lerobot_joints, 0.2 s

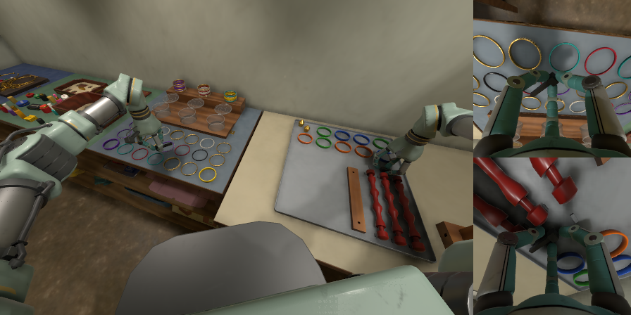R joints 97 75 -120 61 -101 84 150, 411 -666 19, 0 0 -100, 98 -18 0, 27, tips 0 -22 147, 19 11 147, -19 11 147. L joints 81 24 -75 58 -142 115 89, 638 213 70, 0 0 -100, -10 100 0, 13, tips 0 15 146, 13 -7 146, -13 -7 146. Torso joints 298. Base. Head -10 48. Camera 104 -16 551, 66 -11 -75, -17 -98 0
{"right_j1.pos": 97.1, "right_j2.pos": 75.0, "right_j3.pos": -119.6, "right_j4.pos": 61.4, "right_j5.pos": -101.1, "right_j6.pos": 84.1, "right_j7.pos": 150.0, "right_grip.pos": 19, "right_thumb_x.pos": 0.0, "right_thumb_y.pos": -22.2, "right_thumb_z.pos": 146.6, "right_index_x.pos": 18.6, "right_index_y.pos": 10.6, "right_index_z.pos": 146.5, "right_middle_x.pos": -18.6, "right_middle_y.pos": 10.7, "right_middle_z.pos": 146.6, "left_j1.pos": 80.5, "left_j2.pos": 24.0, "left_j3.pos": -75.2, "left_j4.pos": 57.9, "left_j5.pos": -141.7, "left_j6.pos": 115.4, "left_j7.pos": 89.4, "left_grip.pos": 9, "left_thumb_x.pos": 0.0, "left_thumb_y.pos": 15.1, "left_thumb_z.pos": 145.6, "left_index_x.pos": 12.6, "left_index_y.pos": -6.9, "left_index_z.pos": 145.9, "left_middle_x.pos": -12.8, "left_middle_y.pos": -6.8, "left_middle_z.pos": 146.3, "t1.pos": 298.0, "forward.pos": 0.0, "left.pos": 0.0, "turn_left.pos": 0.0, "pan.pos": -10.0, "tilt.pos": 48.0}

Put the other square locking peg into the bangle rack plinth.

{"right_j1.pos": 97.1, "right_j2.pos": 75.0, "right_j3.pos": -119.6, "right_j4.pos": 61.4, "right_j5.pos": -101.1, "right_j6.pos": 84.1, "right_j7.pos": 150.0, "right_grip.pos": 13, "right_thumb_x.pos": 0.0, "right_thumb_y.pos": -17.1, "right_thumb_z.pos": 146.6, "right_index_x.pos": 14.7, "right_index_y.pos": 8.6, "right_index_z.pos": 146.5, "right_middle_x.pos": -14.6, "right_middle_y.pos": 8.7, "right_middle_z.pos": 146.6, "left_j1.pos": 80.5, "left_j2.pos": 24.0, "left_j3.pos": -75.2, "left_j4.pos": 57.9, "left_j5.pos": -141.7, "left_j6.pos": 115.4, "left_j7.pos": 89.4, "left_grip.pos": 0, "left_thumb_x.pos": 0.0, "left_thumb_y.pos": 8.7, "left_thumb_z.pos": 142.6, "left_index_x.pos": 5.5, "left_index_y.pos": -2.8, "left_index_z.pos": 142.6, "left_middle_x.pos": -3.9, "left_middle_y.pos": -1.0, "left_middle_z.pos": 141.3, "t1.pos": 298.0, "forward.pos": 0.1, "left.pos": 0.1, "turn_left.pos": 0.0, "pan.pos": -10.0, "tilt.pos": 48.0}
